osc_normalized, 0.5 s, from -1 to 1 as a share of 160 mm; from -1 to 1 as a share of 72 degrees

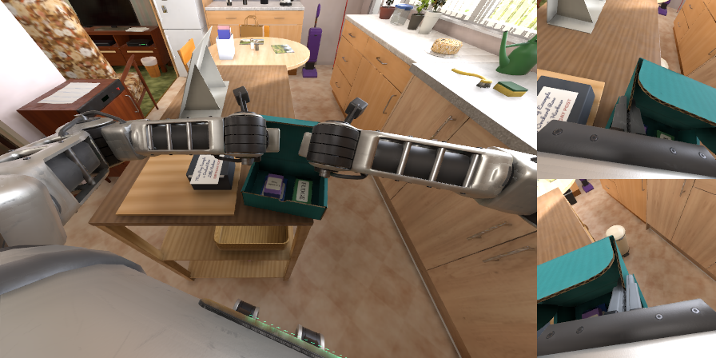R 481 -8 997, 73 -6 -68, -8 -100 0, 2. L 463 178 997, 71 23 -67, 31 -95 0, 2. Base. Head 19 50. Camera 112 25 1306, 60 21 -77, 33 -95 0

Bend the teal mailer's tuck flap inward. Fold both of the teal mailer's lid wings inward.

[-0.111, -0.267, 0.299, 0.010, 0.015, -0.006, -0.18, -0.164, 0.235, 0.297, -0.013, 0.010, 0.006, -0.19, 0.000, 0.000, 0.000, 0.000, 0.000]
